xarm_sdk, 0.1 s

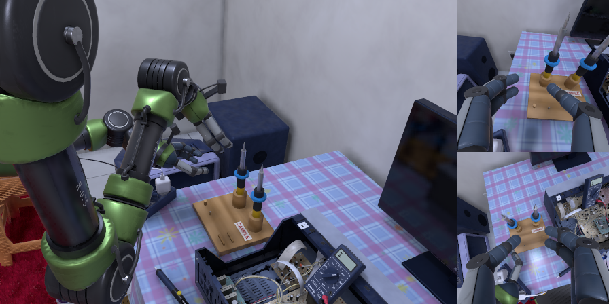R 512 -28 310, 50 -27 -83, -47 -88 0, 38, tips 0 -28 145, 12 27 146, -12 27 147. L 538 87 160, 83 -24 -50, -28 -96 0, 45, tips 0 32 145, 12 -30 147, -12 -31 146. Base. Camera 14 -601 800, 55 61 -57, 76 -65 5
right.set_servo_cartesian([511.7, -28.3, 310.4, 179.9, -34.4, -28.2])
right.set_gripper_position(259)
right.move_thumb(0.0, -28.5, 145.3)
right.move_index(11.5, 27.5, 146.4)
right.move_middle(-11.5, 26.6, 146.8)
left.set_servo_cartesian([537.6, 87.3, 159.9, 179.7, -60.1, -15.9])
left.set_gripper_position(305)
left.move_thumb(0.0, 31.6, 145.1)
left.move_index(11.5, -30.4, 146.7)
left.move_middle(-11.5, -30.9, 146.3)
base.move(0.0, 0.0, 0.0)

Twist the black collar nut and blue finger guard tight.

right.set_servo_cartesian([509.9, -28.7, 310.9, 179.7, -34.9, -27.8])
right.move_index(11.5, 27.2, 146.4)
right.move_middle(-11.5, 26.7, 146.8)
left.set_servo_cartesian([538.0, 87.0, 160.3, 179.7, -60.2, -15.9])
left.set_gripper_position(309)
left.move_thumb(0.0, 31.9, 145.1)
left.move_index(11.5, -30.7, 146.8)
left.move_middle(-11.5, -31.0, 146.2)
base.move(0.1, 0.1, 0.0)
